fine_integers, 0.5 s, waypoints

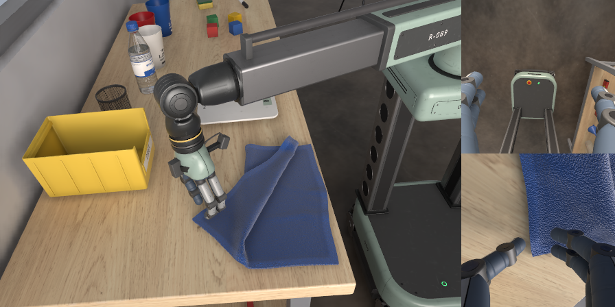R 324 -789 932, 11 6 -99, 77 63 13, 30, tips 0 -24 146, 12 23 146, -12 23 146. L 586 -24 1100, 0 0 -100, 0 -100 0, 126, tips 0 75 145, 12 -74 147, -12 -74 147. Camera 790 -702 1486, -74 -4 -67, 3 100 -9
32355,-78872,93174,13101,27692,1628,3035,0,-2431,14577,1152,2305,14643,-1151,2324,14647,58608,-2430,110001,-31398,13,-17,12610,0,7516,14543,1151,-7410,14652,-1152,-7410,14652

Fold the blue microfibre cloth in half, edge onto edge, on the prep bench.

32257,-78861,91680,13102,27686,1611,3098,0,-2421,14572,1151,2316,14637,-1151,2335,14641,58615,-2432,109996,-31407,13,-16,12610,0,7516,14543,1151,-7410,14652,-1152,-7410,14652
